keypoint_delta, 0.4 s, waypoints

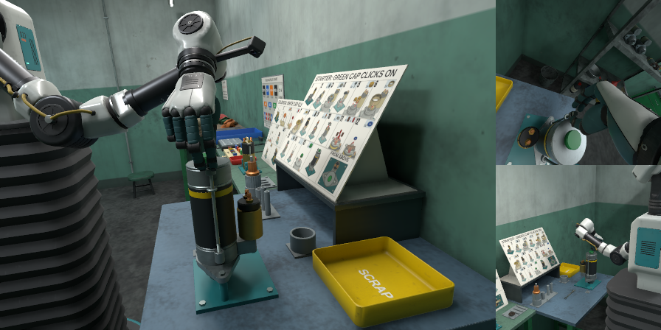R -69 110 466, 3 100 -1, -8 -1 -100, 16, tips 15 32 124, 24 62 125, 7 62 125, -10 41 66, -21 39 60. Base. Camera 361, -2 25 97, 100 7 0

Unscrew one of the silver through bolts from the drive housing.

R501502500497500490499500511t500506500i500494500m500495500r500500500l500501499 B500500500
